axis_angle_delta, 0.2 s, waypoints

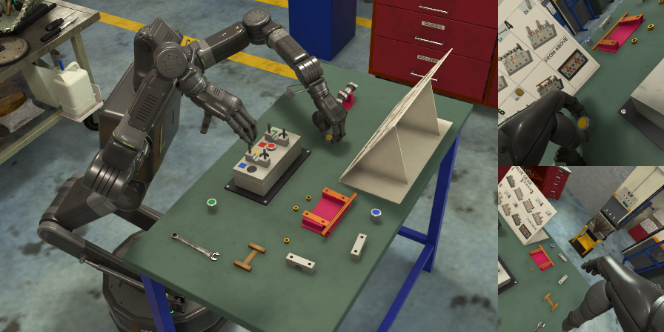R 429 -322 1239, 0 0 -100, 100 0 0, 96, tips 15 -12 123, 21 106 124, 4 106 125, -13 107 122, -28 104 102. L 606 131 878, 0 0 -100, -82 57 0, 22, tips 15 -27 125, 24 -64 125, 6 -64 126, -9 -41 61, -21 -39 56. Camera 797 -1372 2119, -22 71 -67, 97 23 -7

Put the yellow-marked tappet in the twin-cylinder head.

right position: 0.0 0.0 0.0; rotation: -0.69 -0.62 0.36 0.1
left position: 0.0 0.0 0.0; gripper: 0.7; thumb: 0.1 -1.1 -0.3; index: -0.1 0.5 -0.2; middle: 0.0 0.6 -0.2; ring: -0.1 0.0 -0.3; little: 0.0 0.0 -0.1
